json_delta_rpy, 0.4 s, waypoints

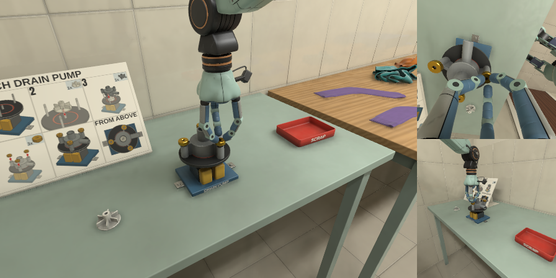R 424 250 153, -1 -1 -100, -100 -10 1, 13, tips 0 -12 147, 14 7 148, -12 10 148. Camera -51 311 422, 86 -6 -51, -10 -99 -5

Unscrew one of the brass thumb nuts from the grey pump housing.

{"arm": {"position": {"x": 0.1, "y": 0.0, "z": 0.3}, "rotation": {"roll": 0.0, "pitch": -0.6, "yaw": -55.2}, "grip": 0.06, "index": {"index_x": -3.0, "index_y": -1.1, "index_z": -1.0}, "middle": {"middle_x": 1.9, "middle_y": -3.9, "middle_z": -0.9}}}
